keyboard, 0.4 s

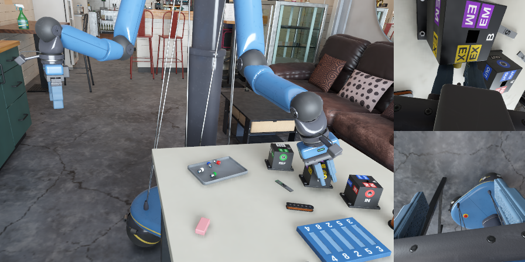R -450 315 925, -1 100 -5, -51 4 86, 94. L 382 415 683, 44 90 -2, 90 -44 -3, 20. Base. Camera 463, 2 40 92, 100 -6 0

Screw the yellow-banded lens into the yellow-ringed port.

L> a11 f5 w1 x1 B 0 0 0.1
